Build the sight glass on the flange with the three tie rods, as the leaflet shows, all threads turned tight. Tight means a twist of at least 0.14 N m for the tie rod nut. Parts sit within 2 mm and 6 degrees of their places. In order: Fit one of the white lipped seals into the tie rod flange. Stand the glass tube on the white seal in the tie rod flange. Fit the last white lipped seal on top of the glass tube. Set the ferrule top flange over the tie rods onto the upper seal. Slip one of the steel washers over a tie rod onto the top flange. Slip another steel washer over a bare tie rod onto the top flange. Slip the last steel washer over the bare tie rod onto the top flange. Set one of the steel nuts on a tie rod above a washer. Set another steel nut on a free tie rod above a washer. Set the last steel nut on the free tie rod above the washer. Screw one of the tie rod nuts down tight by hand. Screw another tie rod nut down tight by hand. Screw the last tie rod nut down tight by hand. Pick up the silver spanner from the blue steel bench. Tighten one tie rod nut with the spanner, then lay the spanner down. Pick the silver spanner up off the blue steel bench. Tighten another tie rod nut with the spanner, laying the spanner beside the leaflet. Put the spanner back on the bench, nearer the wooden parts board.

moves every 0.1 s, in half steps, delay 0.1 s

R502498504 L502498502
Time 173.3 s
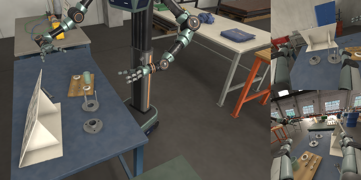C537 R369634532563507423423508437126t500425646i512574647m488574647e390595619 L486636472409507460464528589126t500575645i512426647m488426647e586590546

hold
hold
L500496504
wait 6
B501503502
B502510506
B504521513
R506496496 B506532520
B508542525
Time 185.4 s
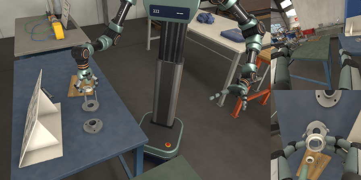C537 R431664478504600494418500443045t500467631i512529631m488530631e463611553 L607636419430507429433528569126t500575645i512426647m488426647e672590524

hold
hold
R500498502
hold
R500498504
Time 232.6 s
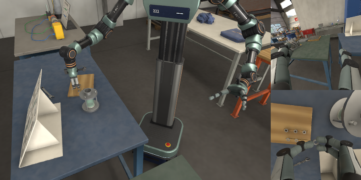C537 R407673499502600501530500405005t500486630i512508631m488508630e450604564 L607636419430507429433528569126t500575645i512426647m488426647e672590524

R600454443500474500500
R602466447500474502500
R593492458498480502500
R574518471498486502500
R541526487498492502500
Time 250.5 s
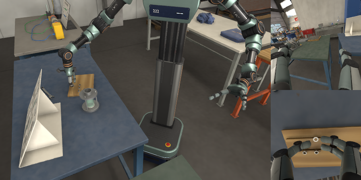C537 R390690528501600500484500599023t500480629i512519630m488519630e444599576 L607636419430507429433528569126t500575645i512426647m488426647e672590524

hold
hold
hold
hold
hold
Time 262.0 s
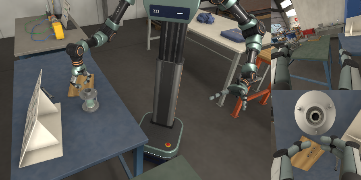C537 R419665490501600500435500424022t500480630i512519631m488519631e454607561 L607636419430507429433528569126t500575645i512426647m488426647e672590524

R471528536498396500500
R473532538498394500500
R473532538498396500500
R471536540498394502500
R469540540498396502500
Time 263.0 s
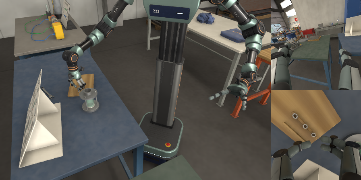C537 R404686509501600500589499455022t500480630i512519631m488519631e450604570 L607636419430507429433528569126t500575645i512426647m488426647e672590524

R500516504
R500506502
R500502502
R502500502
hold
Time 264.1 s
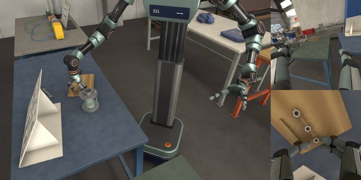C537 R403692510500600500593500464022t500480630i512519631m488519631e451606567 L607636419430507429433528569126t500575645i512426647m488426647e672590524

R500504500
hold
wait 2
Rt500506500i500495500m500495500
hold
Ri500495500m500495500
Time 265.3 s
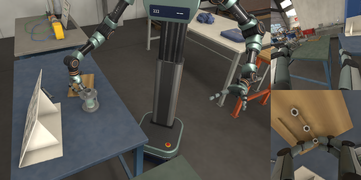C537 R404693509500600500593500464009t500486630i512512631m488513632e452606566 L607636419430507429433528569126t500575645i512426647m488426647e672590524

hold
Rt500502499i500499499m500498498
Rt500504498i500497499m500498498
Rt500505498i500496499
hold
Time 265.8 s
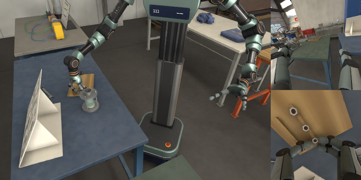C537 R403693510500600500593500464007t500486629i512512630m488509631e452606566 L607636419430507429433528569126t500575645i512426647m488426647e672590524

Rm500497498
Ri500496499
hold
hold
hold
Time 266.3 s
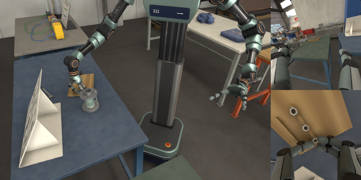C537 R404693510500600500593500464006t500487629i512511631m488508631e452606566 L607636419430507429433528569126t500575645i512426647m488426647e672590524

hold
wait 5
R500496504
R500492504
R500488500t500502499i500496498m500499500
R502484500
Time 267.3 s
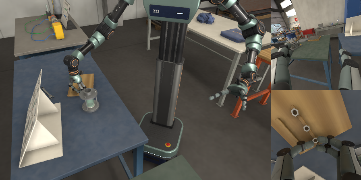C537 R403693510500600500593500464005t500487629i512511631m488506629e451606567 L607636419430507429433528569126t500575645i512426647m488426647e672590524

R502470496498498500500
R505452492
R516434475500498498500
R532416448500494498500
R542408421500490498500
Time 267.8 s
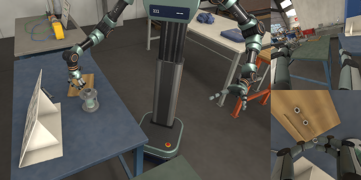C537 R405683507500600500594500465005t500487629i512511631m488506630e450604570 L607636419430507429433528569126t500575645i512426647m488426647e672590524

R550414407500490498500
R557428398500490498500
R560440390500488500500t500501500
R559466394500488500500
R559498402500490502500
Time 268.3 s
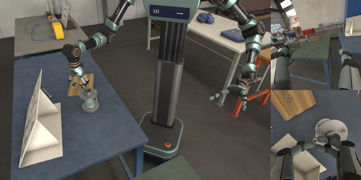C537 R418662482501600500597499475005t500487629i512511631m488506630e455607552 L607636419430507429433528569126t500575645i512426647m488426647e672590524

R545520429500492502500t500502499
R522524465
R502516496
R498508506
R498502506
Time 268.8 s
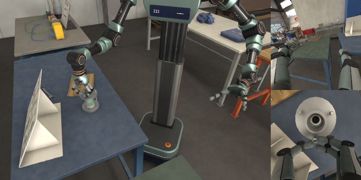C537 R427665466500600500598500480005t500486630i512511631m488506630e464606537 L607636419430507429433528569126t500575645i512426647m488426647e672590524

hold
hold
hold
R500502500
R500506498
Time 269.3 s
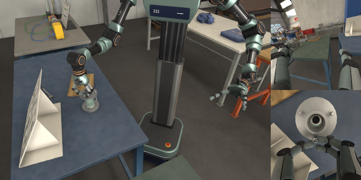C537 R427666466500600500598500480005t500486630i512511631m488506630e464607537 L607636419430507429433528569126t500575645i512426647m488426647e672590524

R502506498
R500504500
R500502502
hold
hold
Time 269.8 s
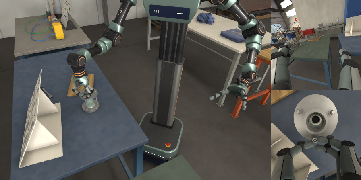C537 R427667466500600500598500480005t500486630i512511631m488506630e464606536 L607636419430507429433528569126t500575645i512426647m488426647e672590524

R500498502
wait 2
R500500502
R502502500
R502504500
R500504502
R500506502
R500506502
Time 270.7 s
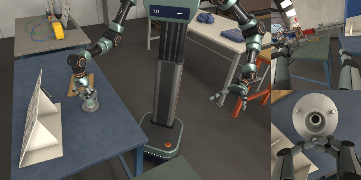C537 R428668465500600500598500480005t500486630i512511631m488506630e465606536 L607636419430507429433528569126t500575645i512426647m488426647e672590524

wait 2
Rt500501499i500498499
Rt500501500i500499500
Rt500498500i500502500m500502500
Rt500497500i500503500m500503500
Rt500495500i500505500m500505500
Rt500493500i500507500m500511500
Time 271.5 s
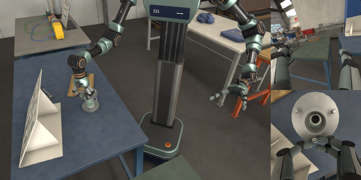C537 R428669465500600500598500480008t500485630i512512631m488507630e465606536 L607636419430507429433528569126t500575645i512426647m488426647e672590524

Rt500496500m500510501
hold
hold
hold
R498486506m500501500
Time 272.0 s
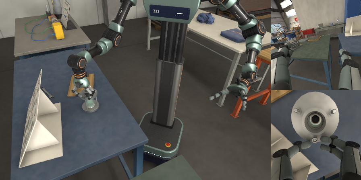C537 R428669465500600500598500480022t500480630i512519631m488518630e465606536 L607636419430507429433528569126t500575645i512426647m488426647e672590524

R497466510
R484456533500502498500
R461462573500506498500
R447482607500510498500
R442506620500512498500
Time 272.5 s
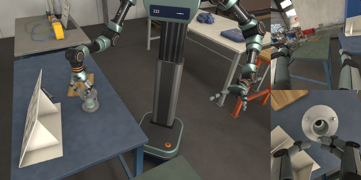C537 R424662473501600500598499478022t500480630i512519631m488519630e460607544 L607637419430507429433528569126t500575645i512426647m488426647e672590524

R439528624500512498500
R444544618500510498500
R448560615500510500500
R455572603500508502500
R462580586500506502500
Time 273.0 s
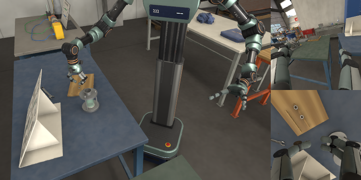C537 R408671505502600500595498468022t500480630i512519631m488519630e447602573 L607636419430507429434528569126t500575645i512426647m488426647e672590524

R474584562500504502500
R485572539
R495546518500502502500
R500520504
hold
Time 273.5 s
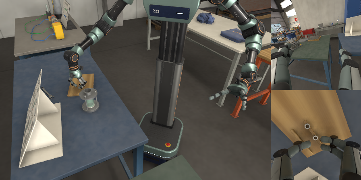C537 R402690519501600500594499465022t500480630i512519631m488519630e449603577 L607636419430507429433528569126t500575645i512426647m488426647e672590524

R502500500
hold
hold
hold
R500504502
R500510504
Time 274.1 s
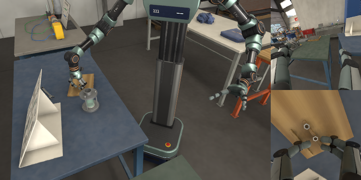C537 R402691519500600500593500464022t500480630i512519631m488519630e449603576 L607636419430507429433528569126t500575645i512426647m488426647e672590524

R500510504
R500508504
hold
hold
hold
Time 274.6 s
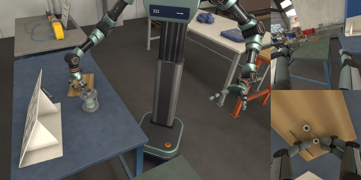C537 R402693519500600500593500464022t500480630i512519631m488519630e450604575 L607636419430507429433528569126t500575645i512426647m488426647e672590524

Rt500506500i500495500m500495500
hold
Ri500495500
Rt500503500i500495500m500495500
Rt500503500i500495500m500495500
Ri500495500
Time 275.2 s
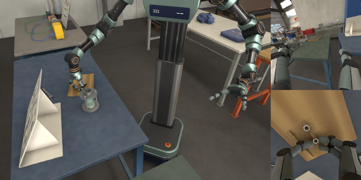C537 R402693519500600500593500464011t500485630i512514631m488514630e450604575 L607636419430507429433528569126t500575645i512426647m488426647e672590524

Rt500498499i500500499m500495500
R502500502i500501499m500495500
Rm500495500
Rt500501500i500499500m500501500
Rt500504499i500497499m500500499
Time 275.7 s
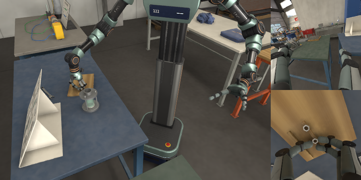C537 R402693519500600500593500464008t500484629i512513630m488506630e450604575 L607636419430507429433528569126t500575645i512426647m488426647e672590524

Rt500505499i500496499
hold
Rm500499500
Ri500496499
hold
Rt500503499m500499500
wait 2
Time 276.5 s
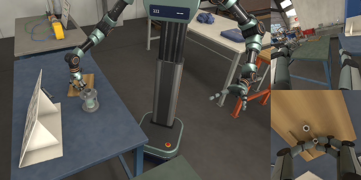C537 R402693519500600500593500464005t500487629i512511631m488506629e450604575 L607636419430507429433528569126t500575645i512426647m488426647e672590524

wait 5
R500498502
R500492502
R500488502
R500484502
R504474498500506500500
R509462491500516498500
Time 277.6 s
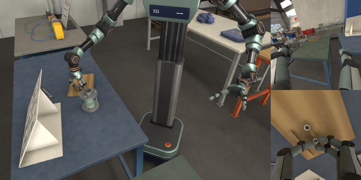C537 R402691519500600500593500464004t500487630i512512631m488505629e449603576 L607636419430507429433528569126t500575645i512426647m488426647e672590524

R518452473500536498500
R527450454500564498500
R538450440500586498500
R540450437502596498500i500495498m500499500
R543450435502600498500
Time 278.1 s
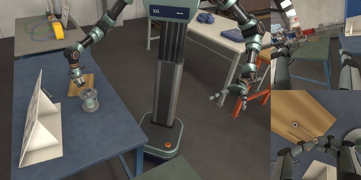C537 R407680510501600499569499428004t500487630i512512631m488505629e449603575 L607636419430507429433528569126t500575645i512426647m488426647e672590524

R538450436502602498500
R538454442502600500500
R536456446502600500500
R533462450500596502500
R531472454500592502500
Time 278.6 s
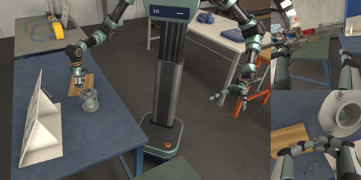C537 R418668493501600500484500401004t500487630i512511631m488504629e453607564 L607636419430507429433528569126t500575645i512426647m488426647e672590524

R522490469500566500500
R511504485500534500500
R502510498
R500506504
R500502504
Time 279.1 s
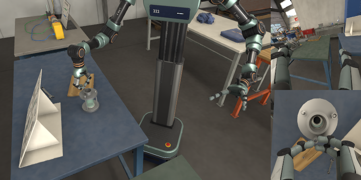C537 R422665486500600500439500421004t500487630i512511631m488504629e457609557 L607636419430507429433528569126t500575645i512426647m488426647e672590524

hold
hold
hold
R498502502
R496506504
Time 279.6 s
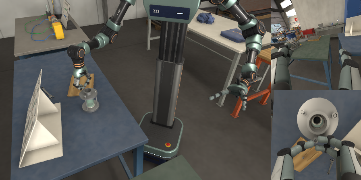C537 R422666486500600500440500420004t500487630i512511631m488504629e457609558 L607636419430507429433528569126t500575645i512426647m488426647e672590524

R496506504
R498504502
R500502502
hold
hold
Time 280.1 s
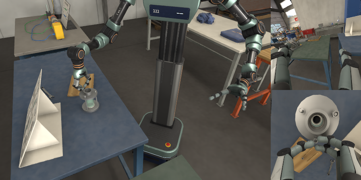C537 R422667486500600500440500420004t500487630i512511631m488504629e457609557 L607636419430507429433528569126t500575645i512426647m488426647e672590524

R500498502i500494497
hold
hold
R500500502
R500502500
R502504500
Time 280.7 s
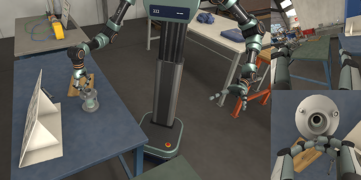C537 R422668486500600500440500420004t500487630i512511631m488504629e457609557 L607636419430507429433528569126t500575645i512426647m488426647e672590524

R502506502
R500506504
R500506502
R500502502
hold
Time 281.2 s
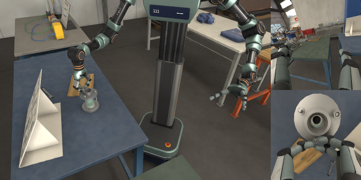C537 R422669486500600500440500420004t500487630i512511631m488504629e458609557 L607636419430507429433528569126t500575645i512426647m488426647e672590524

hold
Rt500502500i500497499
Rt500501500i500499500
Rt500498500i500502500m500502500
Rt500497500i500503500m500503500
Rt500495500i500504500m500505500
Rt500492500i500508500m500512501
Rt500495500i500506500m500511501
Rm500509501
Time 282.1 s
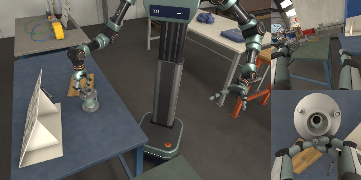C537 R422669486500600500440500420013t500482630i512516631m488510629e458609557 L607636419430507429433528569126t500575645i512426647m488426647e672590524

Ri500501499
hold
Rm500501500
Rt500501500
R500488502500498500500
R500468504500496500500
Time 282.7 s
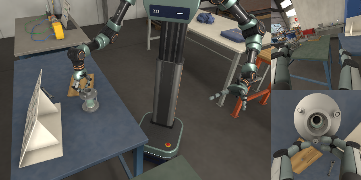C537 R422669486500600500440500420023t500479630i512519630m488519631e458609557 L607636419430507429433528569126t500575645i512426647m488426647e672590524

R491466521498474500500
R477482549498436498500
R465504574500406498500
R460522585498394498500
R458536589498390498500
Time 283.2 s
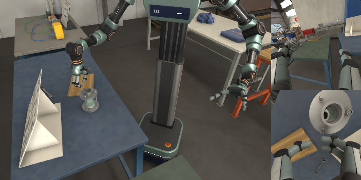C537 R418665494501600500477500403022t500480630i512519630m488519631e452606566 L607636419430507429433528569126t500575645i512426647m488426647e672590524

R458542589498390500500
R458546587498394500500
R460550583498398502500
R460554579498404502500
R467562566500420504500
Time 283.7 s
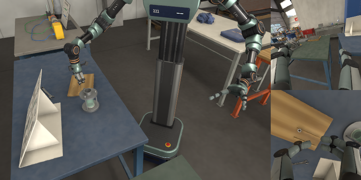C537 R406677518502600500568498427022t500480630i512519630m488519631e445598584 L607636419430507429433528569126t500575645i512426647m488426647e672590524

R472564552500438504500
R488548529500464502500
R497524508
R502510500
R500504502
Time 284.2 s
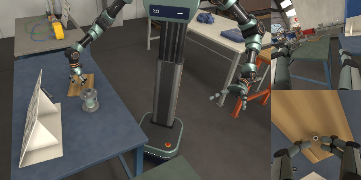C537 R400690528501600500593499464022t500480630i512519630m488519631e447600585 L607636419430507429433528569126t500575645i512426647m488426647e672590524

hold
hold
hold
R502504502
R502510504
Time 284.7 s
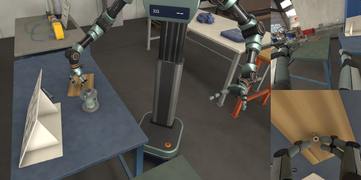C537 R400691528500600500593500464022t500480630i512519630m488519631e447600584 L607636419430507429433528569126t500575645i512426647m488426647e672590524

R500510504
R500508502
hold
hold
hold
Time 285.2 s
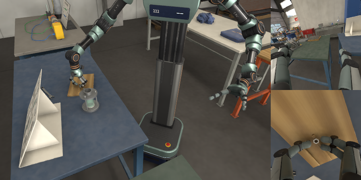C537 R400693529500600500593500464022t500480630i512519630m488519630e448601583 L607636419430507429433528569126t500575645i512426647m488426647e672590524

Rt500505499i500495500m500495500
hold
Rt500505500
Rt500503500i500495500m500495500
Rt500502500i500495500m500495500
Rt500503500i500495500m500495500
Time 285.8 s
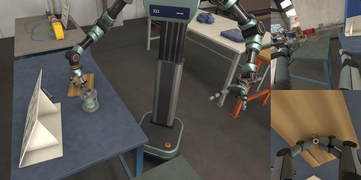C537 R400693529500600500593500464010t500486630i512513630m488513630e448601583 L607636419430507429433528569126t500575645i512426647m488426647e672590524

Rt500499500i500501500m500495500
Ri500501500m500495500
Rm500495500
Rt500502499i500498499m500500499
Rt500505498i500496499m500500499
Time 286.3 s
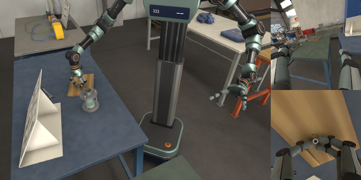C537 R400693529500600500593500464007t500485630i512513631m488506630e448601583 L607636419430507429433528569126t500575645i512426647m488426647e672590524

hold
Ri500496499
hold
Rm500499500
hold
Ri500495498
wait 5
R500498502
R500494502
R502488502
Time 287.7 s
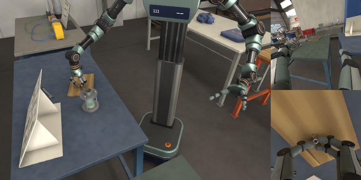C537 R400693529500600500593500464004t500487629i512512631m488505630e448601583 L607636419430507429433528569126t500575645i512426647m488426647e672590524

R502482502
R504472498500506500500
R509460493500518500500
R519454483500542498500
R534454468500572496500
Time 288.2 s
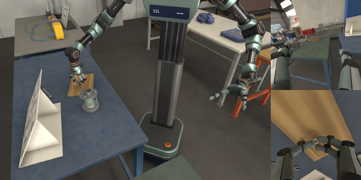C537 R401686527500600500590500456004t500487629i512512631m488505630e446598586 L607636419430507429433528569126t500575645i512426647m488426647e672590524

R543458459502592496500
R545464455504600496500
R543468455504602498500
R545468451504606498500
R543468451504606498500
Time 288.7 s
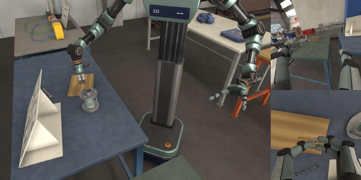C537 R411677517503600501534500406004t500487629i512512631m488505630e447600585 L607636419430507429433528569126t500575645i512426647m488426647e672590524

R541470455502604500500
R541472455504608500500
R539474455504606500500
R539476457504604502500
R539476457504608502500
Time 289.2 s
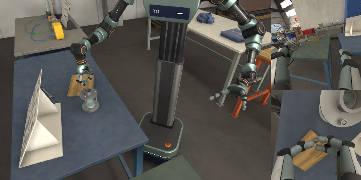C537 R423669503503600501434503425004t500487629i512512631m488505630e452606576 L607636419430507429433528569126t500575645i512426647m488426647e672590524

R537476456502608502500
R535478458502606502500
R535480460502606502500
R535482460502606502500
R533486462502606502500
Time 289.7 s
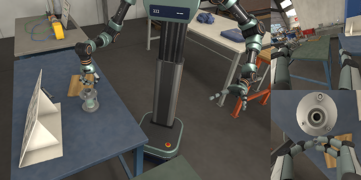C537 R432664492503600501400502505004t500487629i512512631m488505630e460611565 L607636419430507429433528569126t500575645i512426647m488426647e672590524

R531488464500606504500
R530496466500602504500
R528504468500596502500
R522514477500576500500
R511516491500538502500
